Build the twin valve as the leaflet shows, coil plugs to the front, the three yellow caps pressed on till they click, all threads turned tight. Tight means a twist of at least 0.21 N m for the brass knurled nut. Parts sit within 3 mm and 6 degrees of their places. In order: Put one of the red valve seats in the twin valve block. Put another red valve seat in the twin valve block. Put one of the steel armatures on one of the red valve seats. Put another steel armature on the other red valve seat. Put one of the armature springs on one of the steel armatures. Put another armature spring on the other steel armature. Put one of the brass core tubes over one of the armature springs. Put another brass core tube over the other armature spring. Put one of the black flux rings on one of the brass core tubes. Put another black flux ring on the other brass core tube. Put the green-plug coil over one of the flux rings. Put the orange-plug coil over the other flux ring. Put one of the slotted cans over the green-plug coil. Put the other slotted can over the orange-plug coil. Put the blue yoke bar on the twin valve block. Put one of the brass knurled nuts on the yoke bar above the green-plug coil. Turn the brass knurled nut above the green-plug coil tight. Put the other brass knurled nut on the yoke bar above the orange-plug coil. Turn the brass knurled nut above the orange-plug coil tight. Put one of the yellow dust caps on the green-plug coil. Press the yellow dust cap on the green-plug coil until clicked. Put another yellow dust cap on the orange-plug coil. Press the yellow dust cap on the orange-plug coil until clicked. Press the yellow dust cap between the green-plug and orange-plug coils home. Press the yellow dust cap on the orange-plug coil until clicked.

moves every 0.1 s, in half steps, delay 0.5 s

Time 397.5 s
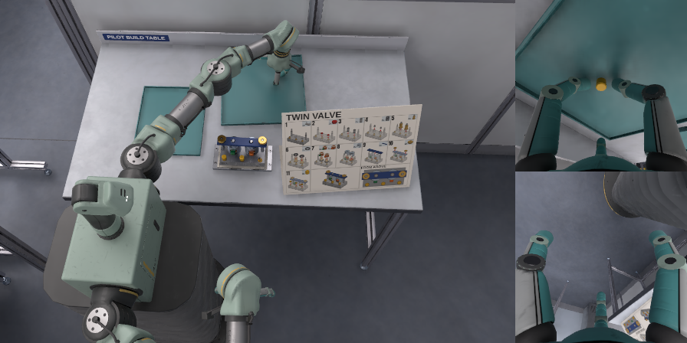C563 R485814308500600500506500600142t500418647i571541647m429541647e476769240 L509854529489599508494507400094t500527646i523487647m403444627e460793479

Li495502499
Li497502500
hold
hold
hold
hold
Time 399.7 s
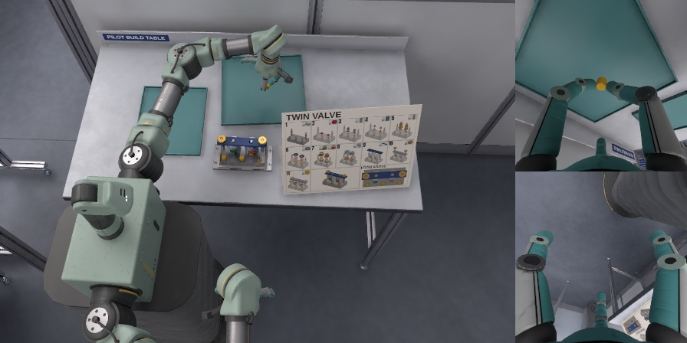C563 R485814308500600500506500600142t500418647i571541647m429541647e476769240 L497834502491599510474507404083t500517646i518493648m403444627e432788491

L475452342500560500500
L492462340501562502500e579460477
L506478344501560502500
L523516364501552502500
L534552392501540502500
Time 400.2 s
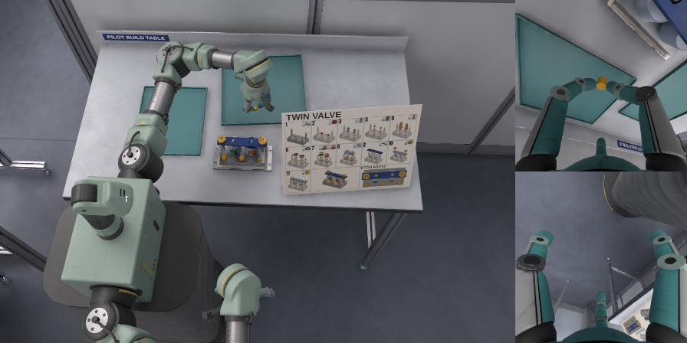C563 R485814308500600500506500600142t500418647i571541647m429541647e476769240 L488826473495599512446507416083t500517646i518493648m403444627e429787492

L536580428
L530586458498514501500
L522574478
L513556490
L507534497
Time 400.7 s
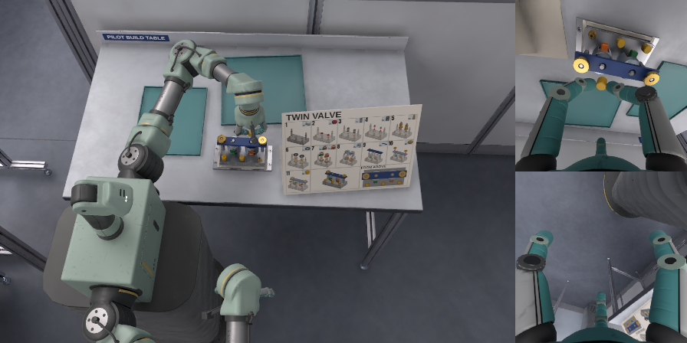C563 R485814308500600500506500600142t500418647i571541647m429541647e476769240 L488823446499599514419508442083t500517646i518493648m403444627e444782487

hold
hold
hold
hold
hold
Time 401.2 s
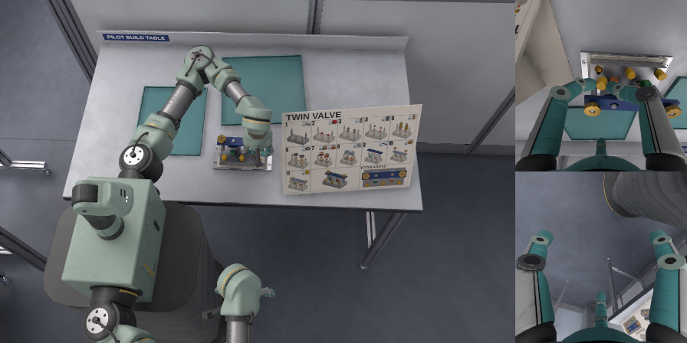C563 R485814309500600500506500600142t500418647i571541647m429541647e476769241 L494837439499599514414507449083t500517646i518493648m403444627e450786485

hold
hold
L500498500
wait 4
L495496498502492495500
L495496498503484490500
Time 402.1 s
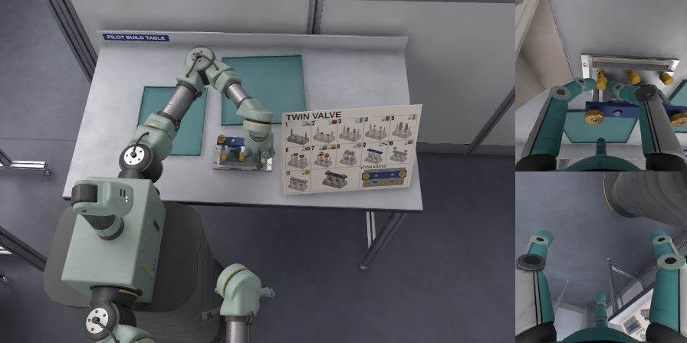C563 R485814308500600500506500600142t500418647i571541647m429541647e476769240 L494839439500599514414507449083t500517646i518493648m403444627e450787485

L493498499504476483500
L494498500505472481500
L494498500505472481500
L494498500504474483500
hold
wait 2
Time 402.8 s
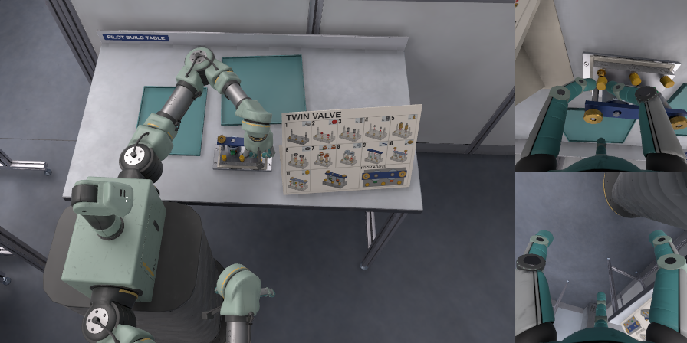C563 R485814308500600500506500600142t500418647i571541647m429541647e476769240 L494839439502599515417510444083t500517646i518493648m403444627e449787485

hold
hold
L497504497500500496500
L495512498501500491500
L495516498
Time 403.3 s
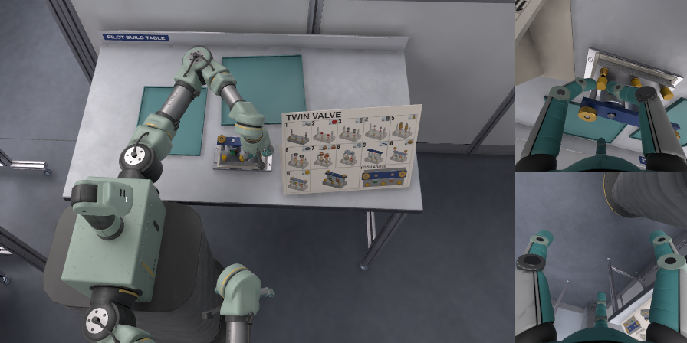C563 R485814308500600500506500600142t500418647i571541647m429541647e476769240 L494839439510598518428519433083t500517646i518493648m403444627e448788486

L495514498
L497514497
L497516497
L497514499
hold
L499502498t500500501i496498498
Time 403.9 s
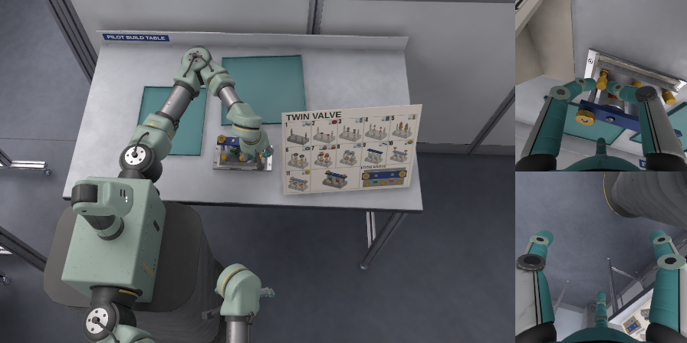C563 R485814308500600500506500600142t500418647i571541647m429541647e476769240 L493841439513597518429522433083t500517646i518493648m403444627e446789487

Lt500500502i495495498
Li494494498
Li497497498
Lt500507499i506499499
Lt500506498i508501500
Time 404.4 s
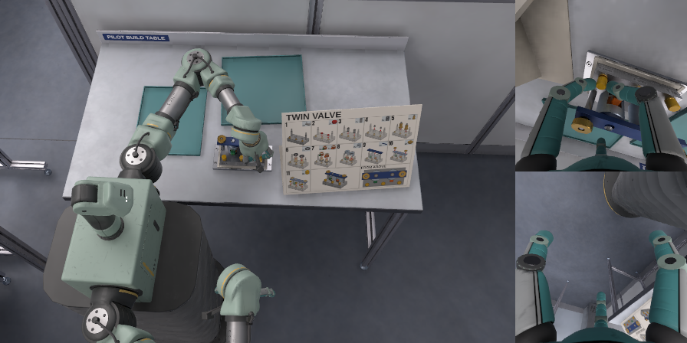C563 R485814308500600500506500600142t500418647i571541647m429541647e476769240 L493844439514597518429522433083t500518646i517493648m403444627e446790487

Lt500507499i509499501
Lt500504500i506498501
hold
hold
hold
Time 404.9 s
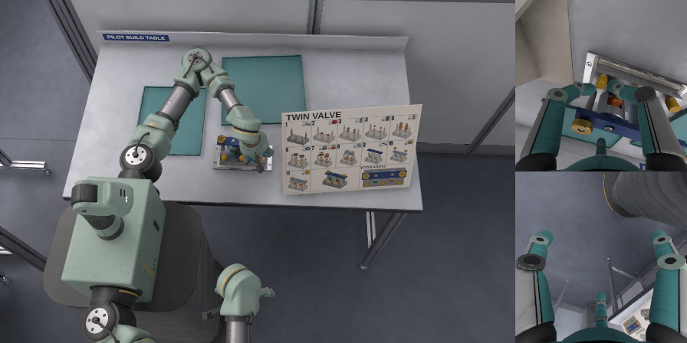C563 R485814308500600500506500600142t500418647i571541647m429541647e476769240 L494844439513597518429522433087t500522647i516488645m403444627e446790487

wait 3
L497484499
L497474499
L499470498493510505500
L500476496487520512500
L502482495483532517500
L504486494480536521500
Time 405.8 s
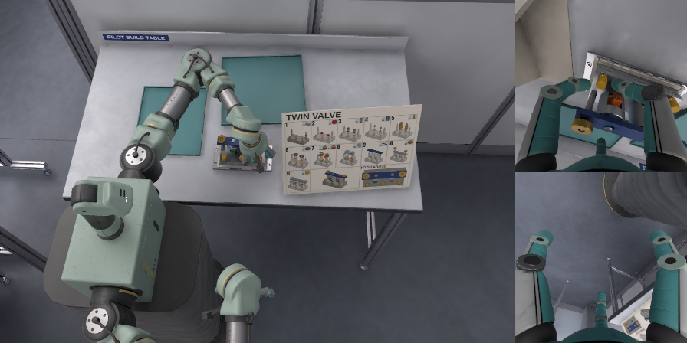C563 R485814308500600500506500600142t500418647i571541647m429541647e476769240 L493843439513597518429522433093t500526647i522487646m403444627e446790487

L505488496480538521500
L505488496480534519500
L503490497484526513500
hold
hold
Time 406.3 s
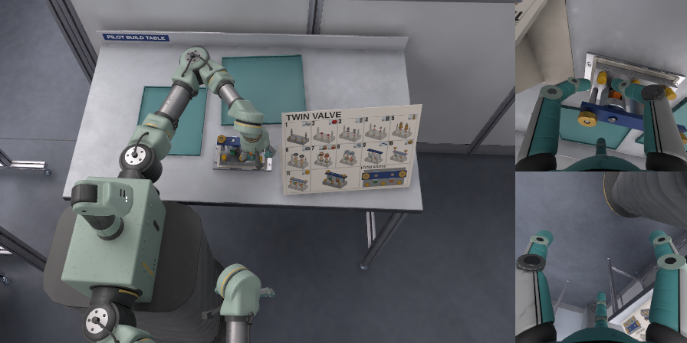C563 R485814308500600500506500600142t500418647i571541647m429541647e476769240 L494840439508599510420513441093t500526647i522487646m403444627e445788487

hold
hold
hold
Lt500491502i493505501
hold
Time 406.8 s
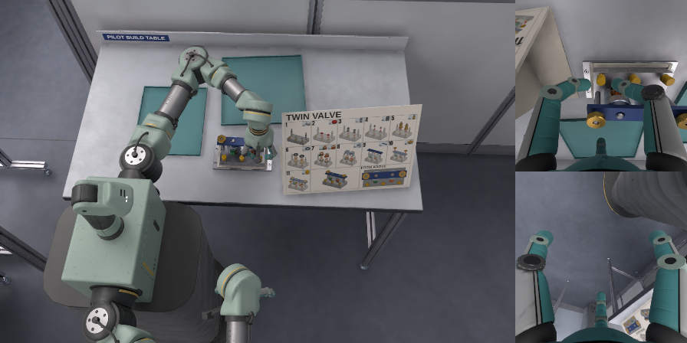C563 R485814308500600500506500600142t500418647i571541647m429541647e476769240 L494839438500600500411500454093t500526647i522487646m403444627e445788487

Lt500489501i493504501
Lt500488498i493504500
Li492504500
Li492505499
hold
hold
